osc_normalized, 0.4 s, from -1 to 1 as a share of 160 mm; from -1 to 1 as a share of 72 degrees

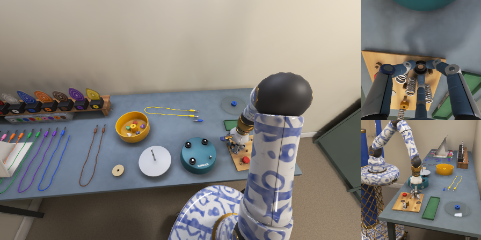R 471 33 26, 0 1 -100, 100 9 0, 26, tips 0 -21 146, 17 10 146, -19 12 147. Base. Head 19 52. Camera 11 175 753, 58 20 -79, 32 -95 0

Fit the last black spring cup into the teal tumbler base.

[0.001, 0.001, 0.067, 0.000, 0.000, 0.000, 0.83, 0.000, 0.000, 0.000, 0.000, 0.000, 0.000, 0.000, 0.000, 0.000, 0.000, 0.000, 0.000, 0.000, 0.000]
